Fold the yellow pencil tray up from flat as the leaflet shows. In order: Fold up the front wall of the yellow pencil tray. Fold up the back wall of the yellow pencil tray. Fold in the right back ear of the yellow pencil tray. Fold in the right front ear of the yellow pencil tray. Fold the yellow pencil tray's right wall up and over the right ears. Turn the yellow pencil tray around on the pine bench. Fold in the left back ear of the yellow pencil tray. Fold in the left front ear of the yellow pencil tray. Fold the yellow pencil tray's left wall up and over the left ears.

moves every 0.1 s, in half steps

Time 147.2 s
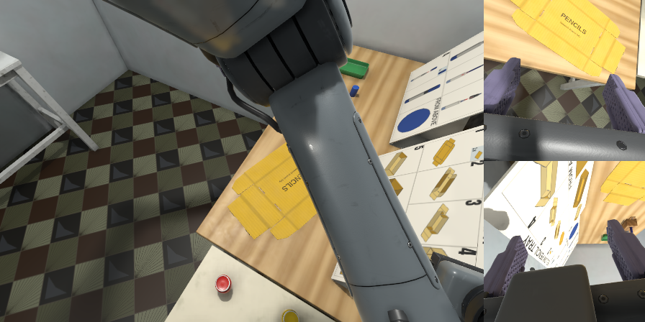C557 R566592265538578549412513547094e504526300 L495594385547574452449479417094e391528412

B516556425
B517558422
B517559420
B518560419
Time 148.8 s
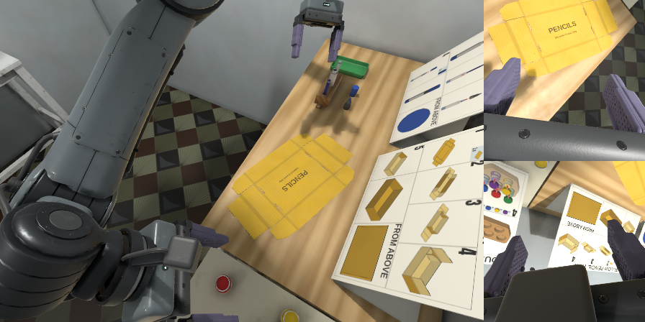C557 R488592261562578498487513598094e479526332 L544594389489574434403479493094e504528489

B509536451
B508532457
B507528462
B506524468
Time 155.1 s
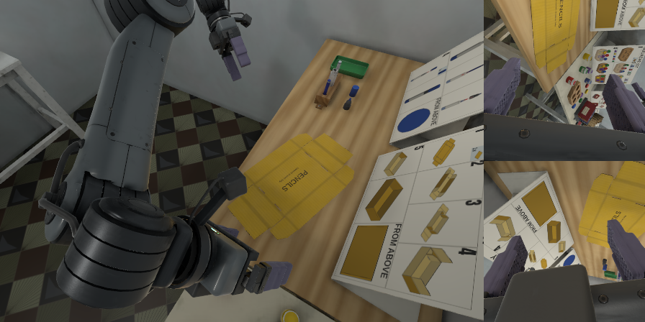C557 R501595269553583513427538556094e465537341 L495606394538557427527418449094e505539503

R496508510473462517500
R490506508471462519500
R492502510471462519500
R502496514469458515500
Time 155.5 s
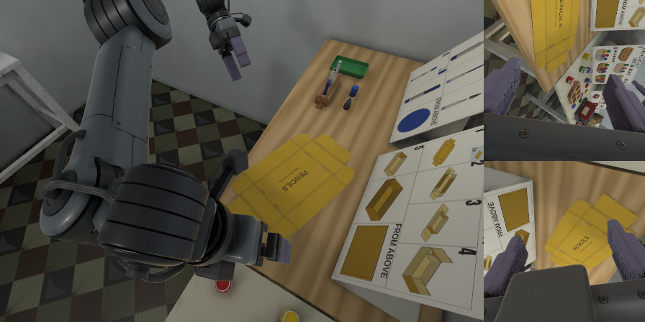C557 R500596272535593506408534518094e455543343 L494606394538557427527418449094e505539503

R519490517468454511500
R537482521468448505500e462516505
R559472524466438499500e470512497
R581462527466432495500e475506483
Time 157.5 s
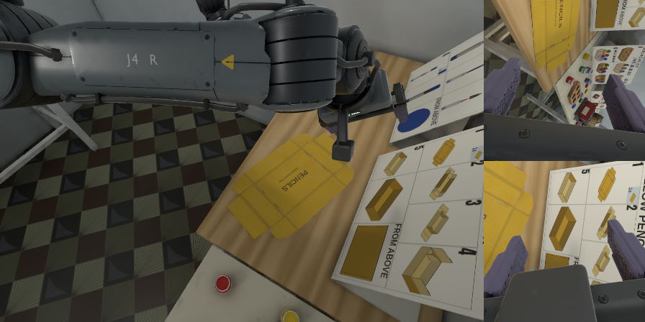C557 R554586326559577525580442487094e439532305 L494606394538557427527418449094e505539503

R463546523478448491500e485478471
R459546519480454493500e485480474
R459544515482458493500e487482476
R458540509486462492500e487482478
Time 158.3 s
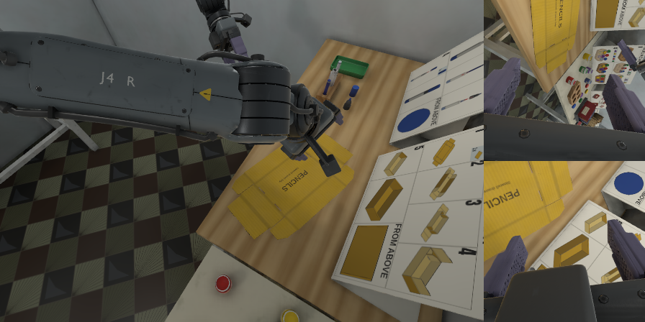C557 R537603331548578539564438545094e433525295 L495606394538557427527418449094e505539503

R472520499494484498500e492492490
R480514501496488498500e496494494
R488508500498492498500e498494496
R494506498
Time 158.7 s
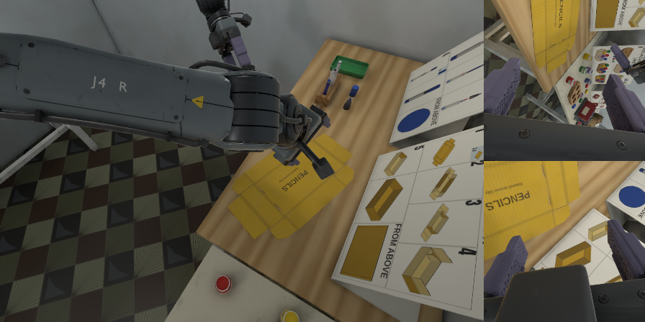C557 R533606331546579541559438552094e432523293 L495606394538557427527418449094e505539503

R498502498500498500500
hold
hold
hold
R500506500e498506500 L500506500e500508500
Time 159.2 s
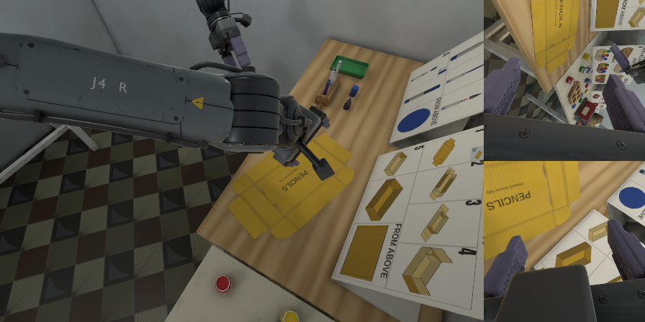C557 R533606330546579541559438552094e432523293 L495606394538557427527418449094e505539503

R500520500e498520500 L500520500e500520500
R498534502e500534500 L500534500e500534498
R500546502e500542502 L500544500e500542498
R500552500e502546504 L500552500e498544496
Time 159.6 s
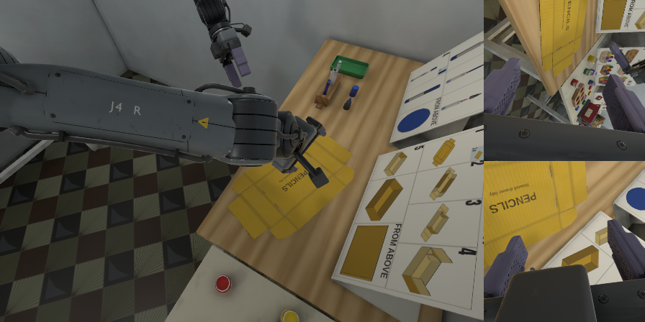C557 R533615331546579541559438552094e432530294 L495615394538557427527418449094e505545503

R500546500e500542502 L500546500e498542498
R500538500e500538498 L500538500e500540500
R500532500e498538496 L500532500e502540502
R500520500e496530496 L500522500e502532504
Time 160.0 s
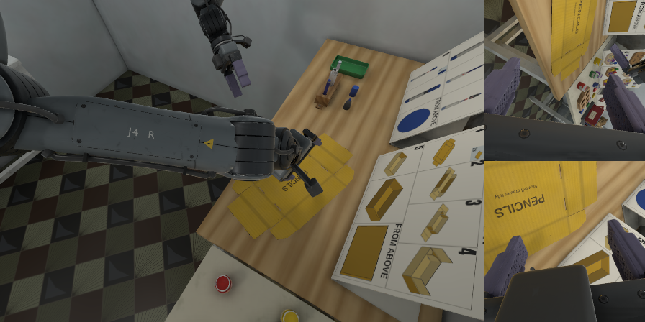C557 R532623331546579541559438552094e432539294 L495623394538557427526418449094e505555503

hold
L500500500
hold
hold
hold
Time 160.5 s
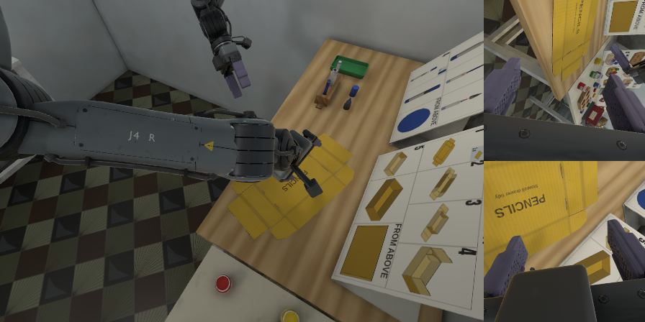C557 R532623331546579541559438552094e432541293 L495623394538557427527418449094e505556503

R504528504500500500460 L502520496500500500460
R506554508500500500460 L502542492500500500460
R506566510500500500460 L502550490500500500460
R510568508 L500552490500500500460
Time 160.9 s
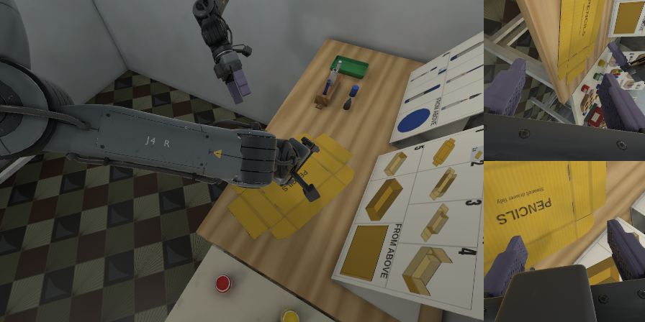C557 R533631332546579541559438552093e435544298 L495629393538557427527418449083e504559500

R510572510498500500460 L502554490500500500469
R508570512498500500460 L502554490
R506556508500502500460 L500544492
R504540504500502500460 L500530494
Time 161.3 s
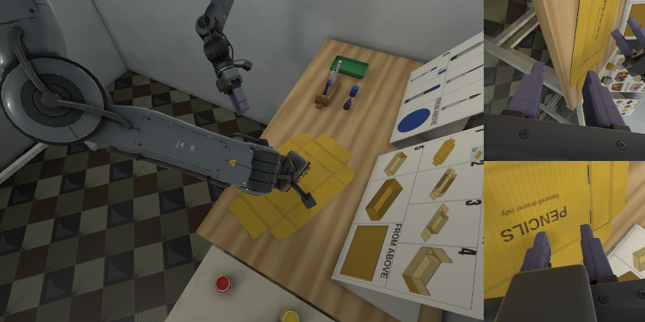C557 R536647334546579541559439553037e443549306 L495641391538557427526418449045e501562495

R502520502500500500470 L500516498
L500504498
hold
hold
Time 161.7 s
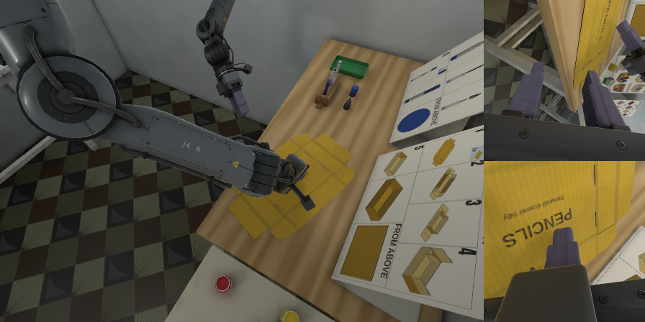C557 R536650334546579541559438552000e444550307 L495644390538557427526418449045e500563493

R500526500
R500548500
R500544502
R500530500
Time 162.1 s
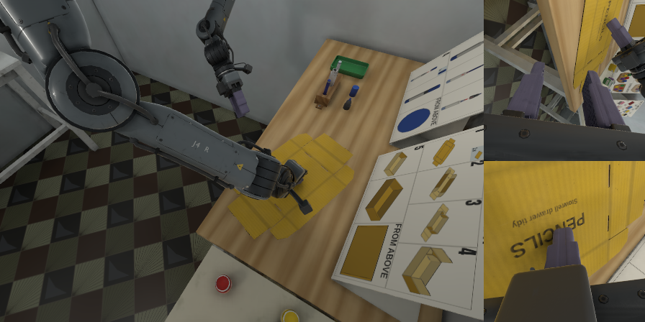C557 R536658335546579541559438552000e449551313 L495644390538557427526418449045e500563493

R500518498
R498516500
R482514509
R467514519
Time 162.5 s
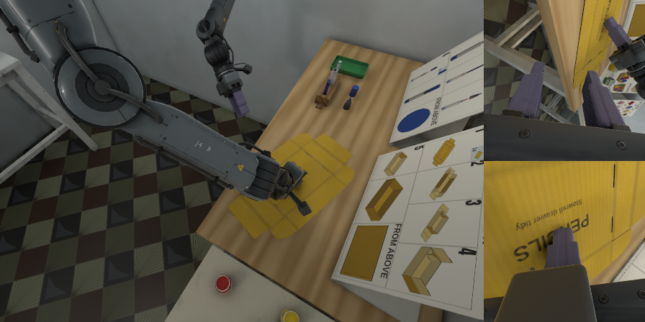C557 R536659335547578541558437552000e449552313 L495644390538557427526418449045e500563493

R451514530
R441516534
R445516534
R447516534
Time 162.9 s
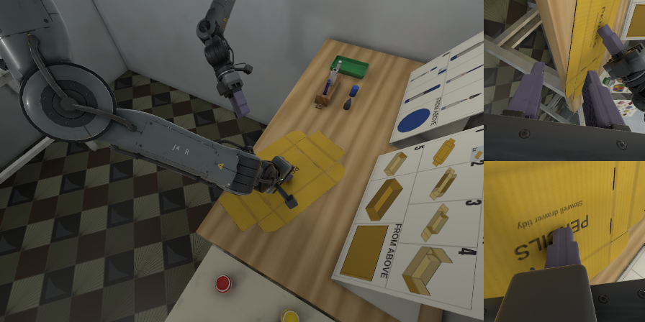C557 R528659339548578541558437552000e438554310 L496644389538557427526418449045e500563493

R445516536
R445516536
R443516536
R443516536
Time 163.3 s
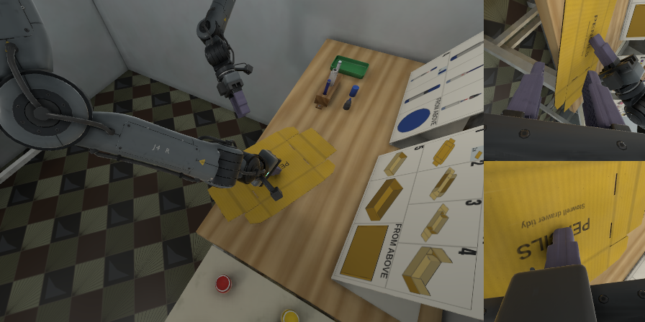C557 R521659344548578541558437552000e429555309 L496644390538557427526418449045e500563493

R445516534
R445516536
R441514536
R447516534
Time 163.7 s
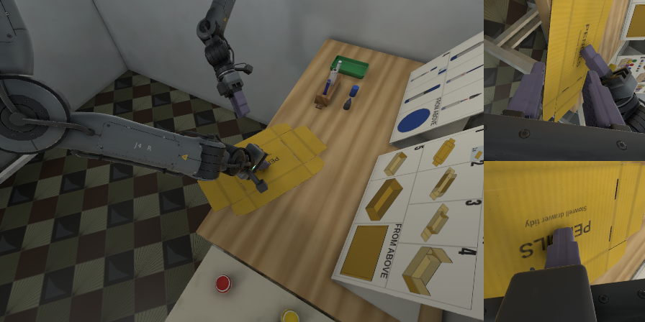C557 R511659350548578541558437552000e422555308 L495644390538557427526418449045e500563493

R465516521
R482516511
hold
hold
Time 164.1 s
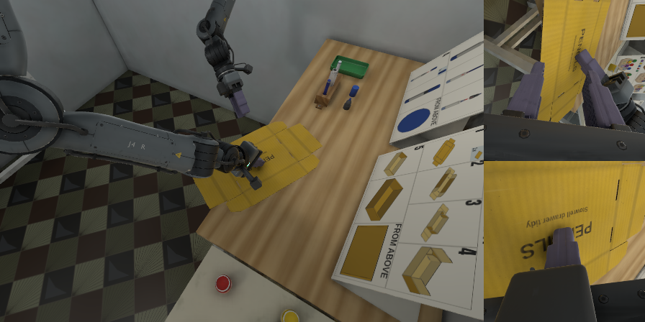C557 R508659352548578541558437552000e420555308 L495644390538557427526418449045e500563493

R500514498
R514514490
R527514481
R541514473
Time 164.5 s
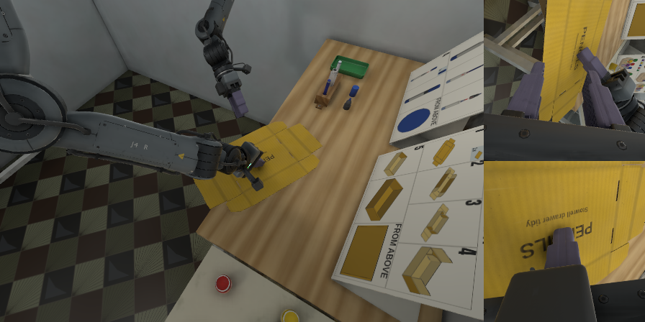C557 R508659352545578543559438551000e422555308 L494644390538557427527418449045e500562493

R553514464
R557514462
R502500506500498500514
R487498518502498502505
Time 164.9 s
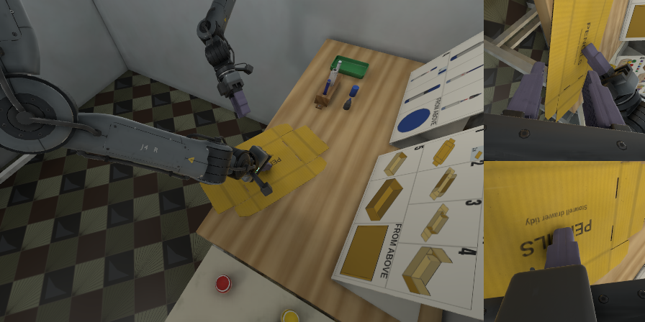C557 R513659349545578543558437552000e425555307 L496644390538557427526418449045e500563493

hold
L502500500
hold
hold
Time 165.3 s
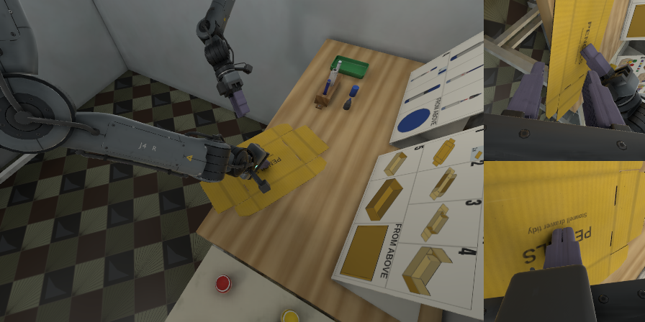C557 R512658350545578544559437551000e425555308 L495644390538557427526418449045e500563494

R502490500498488500500 L483506477
R506482502498478500500 L466512451
R518486497498474498500 L460514439
R526496503498472498500 L462514443
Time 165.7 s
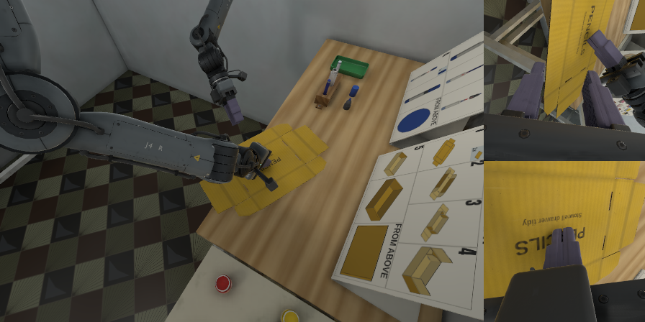C557 R513656350539578548551438560000e430553306 L489646381538557427526418449045e495566486

R532502509498472500500 L462514449
R530506507498472500500 L462514447
R528506505498474500500 L462514445
R526506505498476500500 L464520447
